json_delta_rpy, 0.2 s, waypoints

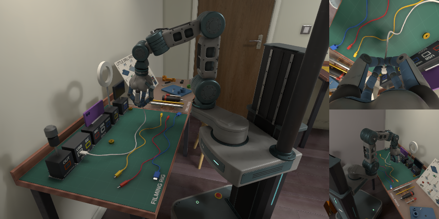R 379 -281 943, 4 -16 -99, 85 -51 12, 12, tips 0 -11 155, 12 0 155, 0 20 158, -21 0 159. Base. Camera 551 588 1361, -29 -84 -46, -95 32 0

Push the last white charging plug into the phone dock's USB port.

{"arm": {"position": {"x": 34.6, "y": 17.6, "z": -2.6}, "rotation": {"roll": -0.5, "pitch": -0.3, "yaw": 9.0}, "grip": 0.00, "thumb": {"thumb_x": 0.0, "thumb_y": 10.5, "thumb_z": -5.8}, "index": {"index_x": -19.7, "index_y": 0.0, "index_z": -11.7}, "middle": {"middle_x": 0.0, "middle_y": -25.5, "middle_z": -13.9}, "ring": {"ring_x": 28.0, "ring_y": 0.0, "ring_z": -16.1}}}
